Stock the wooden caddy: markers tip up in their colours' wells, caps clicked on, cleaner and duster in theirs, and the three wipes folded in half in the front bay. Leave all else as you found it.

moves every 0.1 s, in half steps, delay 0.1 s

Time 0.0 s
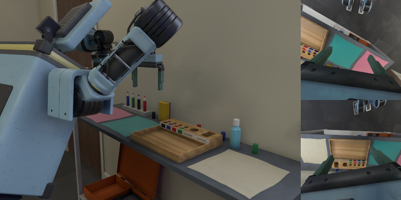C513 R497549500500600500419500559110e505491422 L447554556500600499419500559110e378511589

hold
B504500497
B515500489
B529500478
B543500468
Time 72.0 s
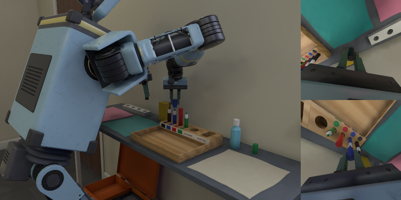C513 R530579554502598518401500510019e548496475 L497580602517598498511500599020e419528640

R500516500
R500520500
R502520500
R502518500
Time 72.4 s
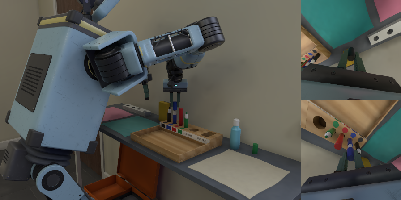C513 R530582554502598518401500510019e548498476 L497580602517598498511500599020e419528640

R500518500e503512505
R500518500e503512505
R500518500e502512502
R500514500e501508504
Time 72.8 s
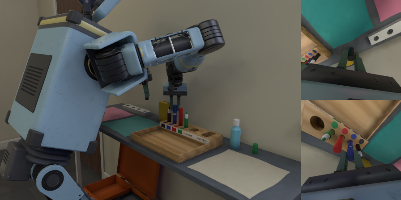C513 R530586554502598517401500510019e549500477 L497580602517598498511500599020e420528640

R500508500e502508502
hold
R500508498
hold
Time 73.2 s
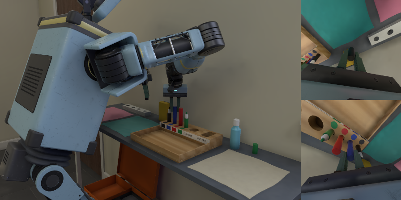C513 R530587554502598518401500510019e549501477 L497580602517598498511500599020e420529641

hold
R500512500
R500518500
R500524498498500500500
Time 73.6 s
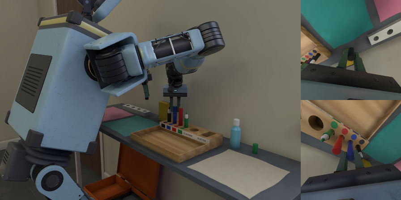C513 R530587554502598518401500510019e549501477 L497580602517598498511500599020e420529641

R501530496
R500534498
R503540496
R503544495
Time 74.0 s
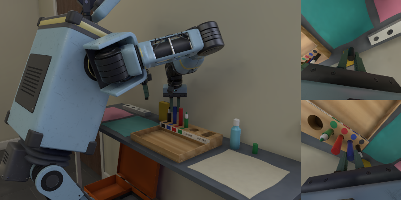C513 R530588555502598518401501510019e549501478 L497580602518598498511500599020e420529640

R503546495e505526507
Re503520507
R501530494
hold
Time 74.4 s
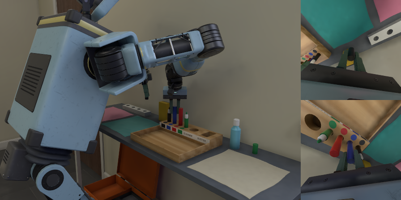C513 R530590555502598519401500510019e550503478 L497580602518598498511500599020e419527640

hold
R501524494
R501518494
R501510494
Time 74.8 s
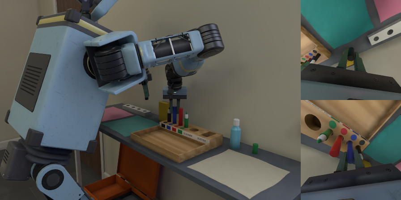C513 R530590555502598519401500510019e550503478 L497580602517598498511500599020e419528640

R501502494
R501494496
R500486498
R500482500 L500500500
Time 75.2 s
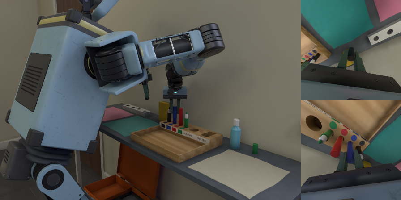C513 R530590554502598518401500510019e549503477 L497580602517598498511500599020e419528640

R500486498
hold
hold
hold
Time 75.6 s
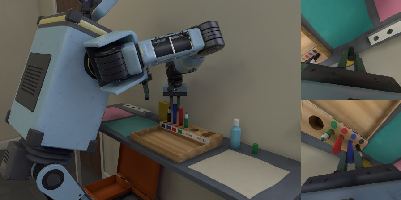C513 R530587554502598518401500510019e549501477 L497580602517598498511500599020e419527640

R500506500
R500512500
R502516498
R502516498e504516501
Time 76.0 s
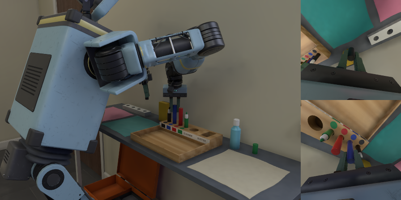C513 R530588554502598518401500510019e549501477 L497580602517598498511500599020e419527640

Re502510502
hold
hold
hold
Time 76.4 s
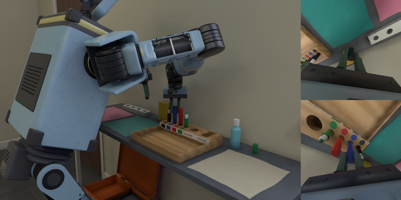C513 R530590554502598518401500510019e550503477 L497580602517598498511500599020e419527640

hold
R500500500500500500512
hold
hold
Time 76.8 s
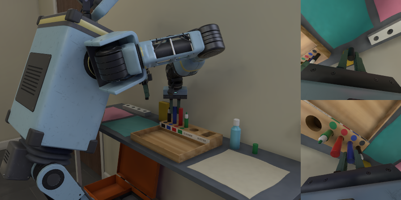C513 R530590554501598518401499510028e550503477 L497580602517598498511500599020e419527640

R500500500
hold
hold
hold
R500492500 L502500498
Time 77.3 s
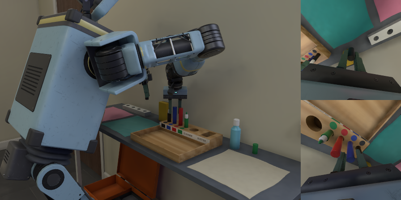C513 R530590554502598518401500510031e550503477 L497580602517598498511500599020e419527640

R500482500 L503500495
R500474498 L504498491
R499466496 L506498489
R501460496 L509496487
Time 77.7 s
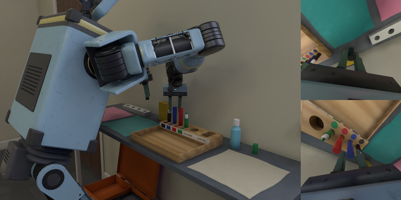C513 R530586554502598518401500510031e549501476 L498580601517598498511500599020e420527640

R506456493 L509496486
R516460483500506500500e497486473 L510496482
R528470471498514500500e499492463 L512496480
R545482458500522500500e500498449 L515494477
